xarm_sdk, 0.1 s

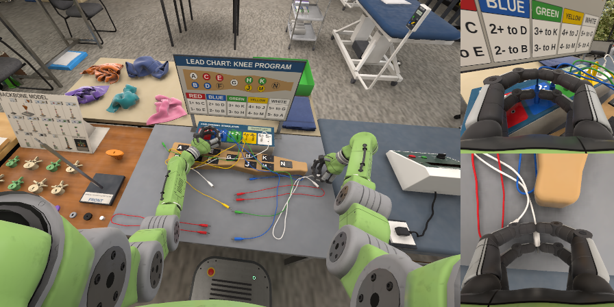R 566 -348 769, -3 34 -94, 100 10 0, 0, tips 19 -8 130, 18 5 130, -18 11 130, -18 -11 130. L 699 142 874, 87 -50 0, -50 -87 0, 0, tips 18 6 131, 18 -4 131, -18 -10 130, -18 10 129. Base. Camera 106 7 1542, 57 6 -82, 11 -99 0
right.set_servo_cartesian([565.5, -348.3, 769.2, -180.0, -20.3, 95.6])
right.set_gripper_position(0)
right.move_thumb(18.7, -8.3, 130.1)
right.move_index(18.4, 4.7, 130.4)
right.move_middle(-18.4, 10.9, 129.6)
right.move_ring(-18.4, -11.2, 130.2)
left.set_servo_cartesian([698.8, 142.3, 874.0, -38.0, -89.9, -172.0])
left.set_gripper_position(0)
left.move_thumb(18.3, 6.4, 130.7)
left.move_index(18.4, -4.3, 130.9)
left.move_middle(-18.4, -10.0, 129.5)
left.move_ring(-18.4, 9.6, 129.5)
base.move(0.0, 0.0, 0.0)

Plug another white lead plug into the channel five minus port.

right.set_servo_cartesian([579.4, -361.9, 770.8, -179.9, -19.8, 99.1])
right.move_thumb(18.7, -7.1, 129.4)
right.move_index(18.4, 1.7, 128.3)
right.move_middle(-18.4, 8.8, 128.7)
right.move_ring(-18.4, -9.6, 128.5)
left.set_servo_cartesian([698.6, 142.2, 874.3, 22.8, -89.9, -232.9])
left.move_thumb(18.4, -11.8, 115.8)
left.move_index(18.4, 23.5, 106.6)
left.move_middle(-18.4, 16.8, 109.2)
left.move_ring(-18.4, -16.6, 109.2)
base.move(-0.1, 0.0, 0.0)
